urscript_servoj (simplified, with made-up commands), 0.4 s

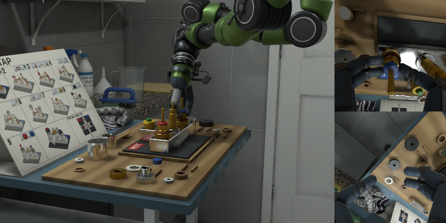R joints 6 6 100 -23 -72 -145, 549 -314 164, 0 0 -100, -75 66 0, 47, tips 0 -33 130, 12 32 130, -12 32 131. L joints -43 27 55 -30 -110 -50, 479 -79 82, 1 0 -100, -1 100 0, 23, tips 0 21 129, 12 -20 131, -12 -19 130. Torso joints 821. Base. Camera 52 1174 379, 34 -92 -21, -94 -35 0
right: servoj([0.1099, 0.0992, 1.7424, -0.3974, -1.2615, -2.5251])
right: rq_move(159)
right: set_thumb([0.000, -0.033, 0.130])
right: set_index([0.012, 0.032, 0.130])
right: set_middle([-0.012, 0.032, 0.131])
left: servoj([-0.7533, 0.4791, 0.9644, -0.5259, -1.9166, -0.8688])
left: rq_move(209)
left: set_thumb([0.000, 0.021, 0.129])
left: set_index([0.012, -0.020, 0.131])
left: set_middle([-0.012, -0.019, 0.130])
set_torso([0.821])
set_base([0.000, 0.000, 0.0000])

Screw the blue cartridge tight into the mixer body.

right: servoj([0.1102, 0.0981, 1.7439, -0.3969, -1.2619, -2.5254])
right: set_index([0.012, 0.032, 0.131])
left: servoj([-0.7895, 0.3000, 1.2400, -0.6970, -1.5189, -1.5872])
left: rq_move(245)
left: set_thumb([0.000, 0.013, 0.125])
left: set_index([0.012, -0.012, 0.127])
left: set_middle([-0.012, -0.013, 0.128])
set_base([0.000, 0.000, -0.0003])
